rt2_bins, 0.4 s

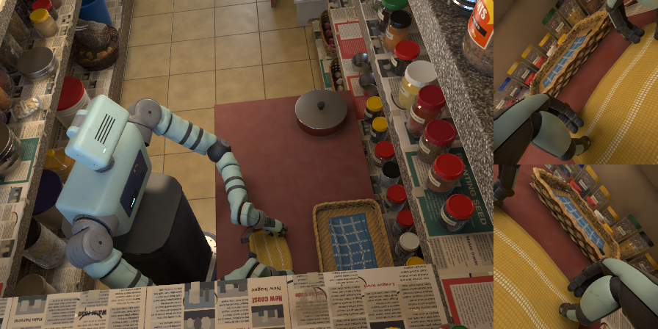R 603 -144 814, 2 -3 -100, 95 32 1, 20, tips 13 24 104, 18 56 106, 3 57 105. L 536 21 813, 0 3 -100, -98 -21 -1, 15, tips 13 -27 103, 18 -55 104, 4 -55 105. Base. Camera 709 -548 2270, -20 49 -85, 97 20 -11

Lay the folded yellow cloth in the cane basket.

0 128 128 130 128 128 128 171 128 124 128 128 131 128 128 131 128 128 128 130 128 128 128 209 128 131 129 128 126 129 128 128 128 128 128 128
